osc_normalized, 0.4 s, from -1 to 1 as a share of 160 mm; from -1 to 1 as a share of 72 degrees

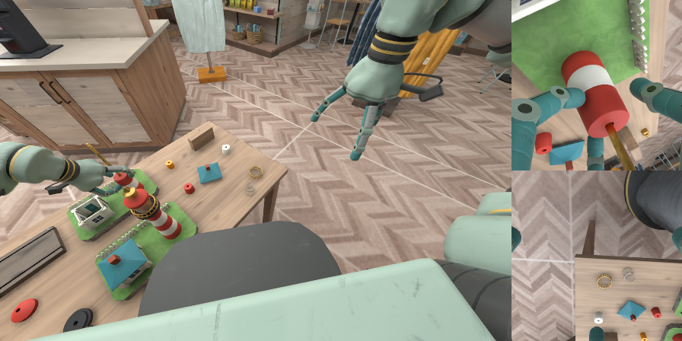R 383 -280 1082, 0 0 -100, -23 97 0, 142, tips 0 -82 147, 71 41 147, -71 41 147. L 511 402 850, 41 -14 -90, 61 77 17, 55, tips 0 43 146, 18 -11 147, -36 -23 147. Base. Camera 99 -12 1339, 61 -10 -79, -17 -99 0

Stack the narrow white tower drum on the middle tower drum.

[0.000, 0.000, 0.000, 0.000, 0.000, 0.000, -1.00, 0.000, 0.000, 0.000, 0.000, 0.000, 0.000, 0.000, 0.000, 0.000, -0.073, 0.023, 0.065, 0.000, 0.000, 0.000, 0.25, 0.000, 0.000, 0.000, 0.000, 0.000, 0.000, 0.000, 0.000, 0.000, 0.000, 0.000, 0.000]
